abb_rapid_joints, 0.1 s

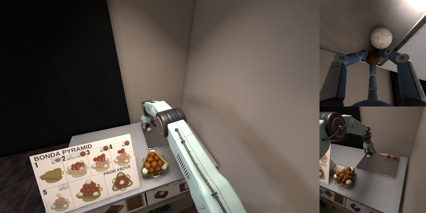R joints 5 64 48 1 43 -78, 740 -66 29, 30 -3 -95, 28 96 6, 30, tips 0 -22 146, 19 11 146, -21 12 146. Torso joints 291. Base. Camera 49 170 739, 72 -37 -59, -46 -89 0
MoveAbsJ [4.9,64.3,48.2,0.6,43.0,-78.2], vmax, fine, tool0;
g_MoveTo 29.5;
Set_thumb [0.0,-21.9,146.1];
Set_index [18.9,10.7,145.9];
Set_middle [-21.4,12.3,145.9];
Set_torso [291.3];
Set_base [0.0,0.0,0.0];

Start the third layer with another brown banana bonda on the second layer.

MoveAbsJ [4.9,62.8,49.3,0.7,43.3,-78.2], vmax, fine, tool0;
g_MoveTo 14.7;
Set_thumb [0.0,-17.2,144.7];
Set_index [12.8,7.4,143.3];
Set_middle [-15.6,9.1,143.7];
Set_base [-0.2,0.1,0.0];
